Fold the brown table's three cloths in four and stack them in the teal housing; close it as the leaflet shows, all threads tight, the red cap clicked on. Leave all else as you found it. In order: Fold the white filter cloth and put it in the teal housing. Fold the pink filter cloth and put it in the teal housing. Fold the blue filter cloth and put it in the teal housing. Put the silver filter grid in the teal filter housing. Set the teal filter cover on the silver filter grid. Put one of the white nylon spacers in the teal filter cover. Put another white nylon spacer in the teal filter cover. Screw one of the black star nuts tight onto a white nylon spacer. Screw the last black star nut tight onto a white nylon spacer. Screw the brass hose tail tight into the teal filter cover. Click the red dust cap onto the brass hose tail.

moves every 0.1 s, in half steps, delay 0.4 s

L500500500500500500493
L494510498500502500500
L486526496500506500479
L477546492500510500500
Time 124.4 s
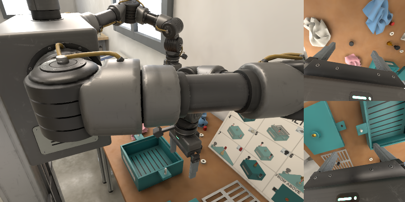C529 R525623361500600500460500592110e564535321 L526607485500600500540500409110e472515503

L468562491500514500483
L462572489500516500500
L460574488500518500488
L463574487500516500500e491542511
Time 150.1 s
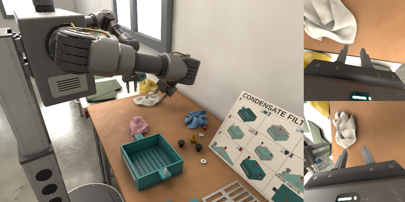C529 R509635506459581542569558456045e529561417 L466641531500600500409500458038e429534563

R502504511499510504500 L504504498
hold
hold
L500500500
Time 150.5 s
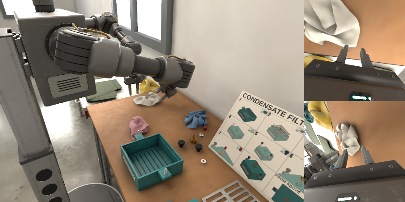C529 R511638513459577548552563442041e525566421 L469645531500600500409500459038e432537561

hold
R499502502500500500503 L502502501
R494508506 L502508501
R490516512500500500505 L502516501
R485524519 L501522503
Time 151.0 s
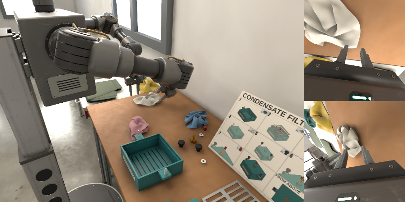C529 R511639514460577550548564440041e525567422 L470645531500600500409500459038e432538561

R481528521 L501526503500502500500
R481530521 L499528502
R484530521 L500528500
R485530519 L500528500e497532498
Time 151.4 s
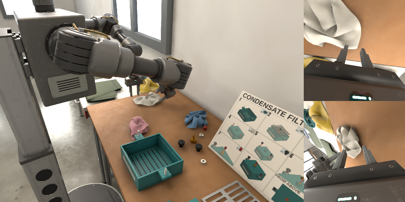C529 R510641516460577550548564440049e524567423 L470647531500600500409500459038e432539561

R487526516501500498500 L500526500e493532500
R490520512 L500520500e493530500
R492512509 L500510500
L498504499
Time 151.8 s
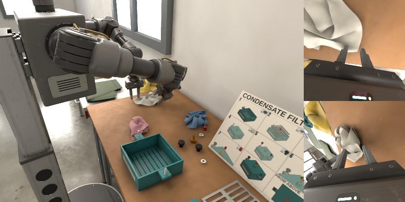C529 R507647520459577550548564440049e518570429 L470653532500600500408500460038e433543560

R500500500
hold
hold
R500498500500500500491
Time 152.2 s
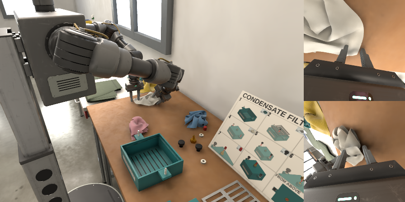C529 R505650522460577550548564440049e514572433 L470657532500600500408500460038e432548560

hold
hold
hold
R500500500500500500490
hold
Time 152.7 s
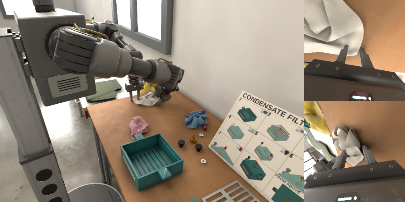C529 R505650522460577550548564440048e514571433 L470657532500600500408500460038e432549560

hold
L500500500
R498500499500500500490
hold
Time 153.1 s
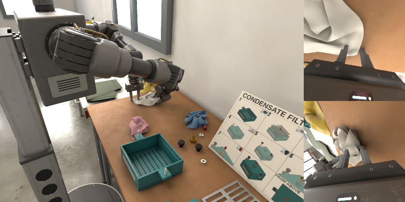C529 R505650522460577550548564440030e514571433 L470657532500600500408500460038e432549560

hold
hold
R500500500500500500490
hold
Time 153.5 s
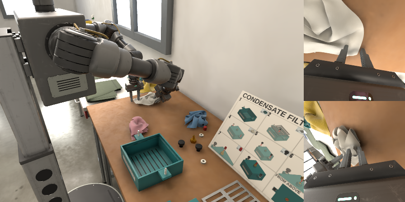C529 R505650522460577550548564440020e514571433 L470657532500600500408500460038e432549560

hold
hold
R500500500500500500495
R500500500500500500495
hold
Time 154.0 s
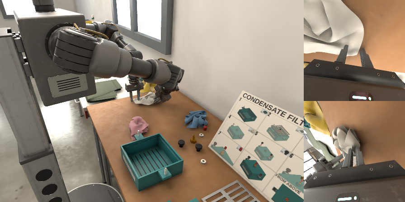C529 R505650522460577550548564440010e514572433 L470657532500600500408500460038e432549560

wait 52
L500502500
L500504500
L500506500
L500506500
hold
L500504500499500502494
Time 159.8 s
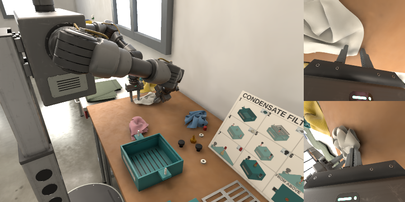C529 R505650522460577550548564440002e514572433 L470657532500600500408500460037e432549560

hold
hold
hold
R500498500 L498504499500500500500
hold
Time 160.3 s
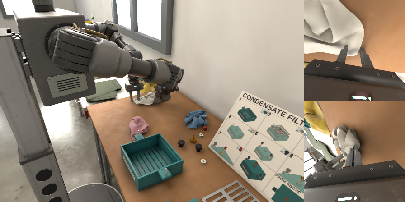C529 R505650522460577550548564440002e514572433 L470657532500600500408500460038e432549560

hold
L498506499
hold
L498504499
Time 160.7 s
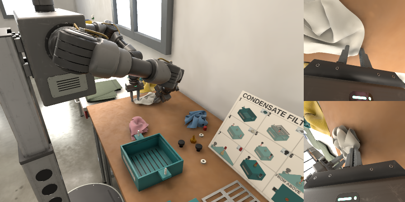C529 R505650522460577550548564440002e514572433 L471657532501600501408501460032e432549560

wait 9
L498506499
hold
L498504499
hold
hold
hold
hold
hold
hold
hold
L498506499
hold
L498504499
hold
hold
hold
hold
hold
hold
hold
L498506499
hold
L498504499
hold
hold
hold
hold
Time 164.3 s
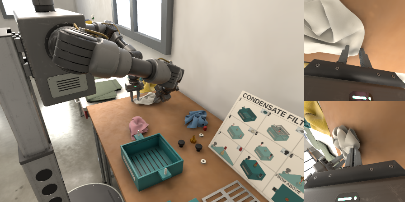C529 R505650522460577550548564440002e514571433 L471657532501600500408501460032e432549560

hold
hold
L498506499
hold
L498504499499500502493
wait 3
L498504499500500500495
hold
hold
